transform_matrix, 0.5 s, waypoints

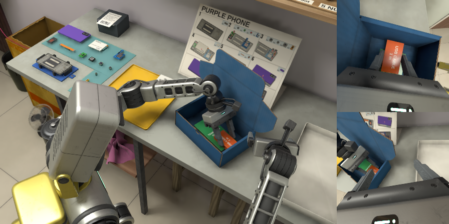R 614 -159 167, 54 62 -56, 75 -66 0, 110. L 573 -19 39, 8 -52 -85, -99 -14 0, 47. Base. Camera 25 -558 973, 34 59 -73, 87 -49 1
right matrix: 0.366 0.755 0.545 0.614 0.423 -0.656 0.625 -0.159 0.829 0.002 -0.559 0.167; gripper: 0.110
left matrix: 0.116 -0.990 0.077 0.573 -0.840 -0.139 -0.524 -0.019 0.529 -0.004 -0.848 0.039; gripper: 0.047
base: 0.000 0.000 0.000

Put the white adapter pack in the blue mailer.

left matrix: 0.116 -0.990 0.077 0.572 -0.841 -0.139 -0.523 -0.019 0.529 -0.004 -0.849 0.057; gripper: 0.060
